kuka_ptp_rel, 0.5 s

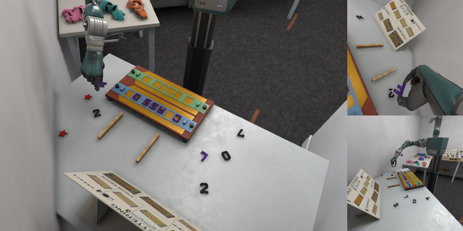R joints 56 88 -77 114 56 -39 33, 471 -365 137, 1 -6 -100, 99 14 0, 23, tips 15 21 124, 15 73 125, 7 45 63, -10 43 56, -22 42 51. Torso joints 856. Base. Camera 1121 36 886, -60 -8 -79, -21 98 6

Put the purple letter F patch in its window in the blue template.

PTP_REL {A1 -1.25, A2 -1.54, A3 1.23, A4 -4.19, A5 41.43, A6 0.43, A7 -67.95}
GRIP(8.0)
